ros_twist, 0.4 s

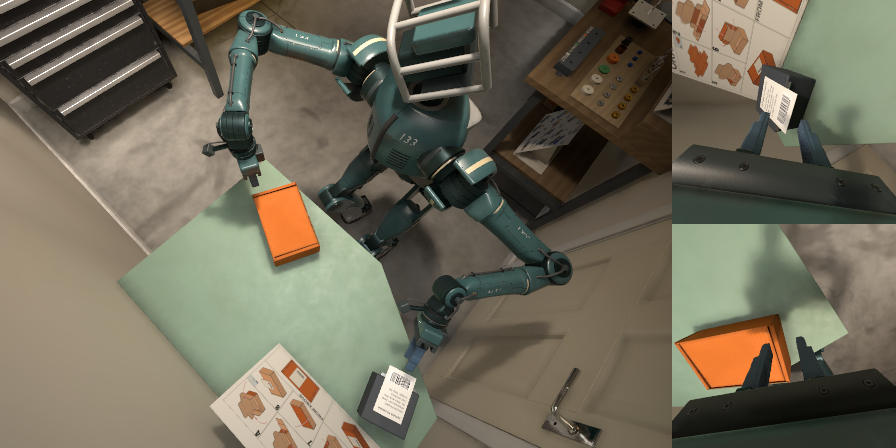R 480 -138 137, 2 10 -99, -21 -97 -10, 34. L 388 507 112, 70 44 -57, -48 -30 -82, 41. Base. Camera 579 326 981, -25 -24 -94, -83 55 8

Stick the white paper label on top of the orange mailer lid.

right_twist: {linear: {x: 0.000, y: 0.000, z: 0.000}, angular: {x: 0.00, y: 0.00, z: 0.00}}
right_gripper: {position: 0.034}
left_twist: {linear: {x: 0.024, y: 0.027, z: -0.030}, angular: {x: 0.00, y: -0.01, z: 0.00}}
left_gripper: {position: 0.041}
cmd_vel: {linear: {x: 0.000, y: 0.000}, angular: {z: 0.000}}
